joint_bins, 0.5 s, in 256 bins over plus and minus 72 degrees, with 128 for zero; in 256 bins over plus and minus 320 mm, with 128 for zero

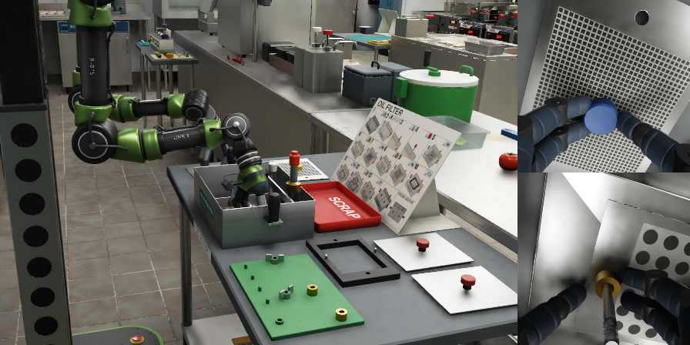R joints 10 -11 110 -33 -79 -120, 410 -341 33, -1 1 -100, -35 94 2, 29, tips 0 -24 145, 12 23 146, -12 22 146. L joints -28 -10 107 -31 -71 -128, 426 99 21, 0 0 -100, 94 35 0, 19, tips 0 18 144, 12 -19 146, -12 -18 146. Torso joints 724. Base. Camera -6 -1649 650, 30 90 -33, 95 -31 2

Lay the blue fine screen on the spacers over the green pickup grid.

143 131 154 135 110 101 56 128 129 128 128 127 128 128 128 128 127 129 139 129 118 123 8 128 127 128 128 129 128 128 129 128 128 128 128 128
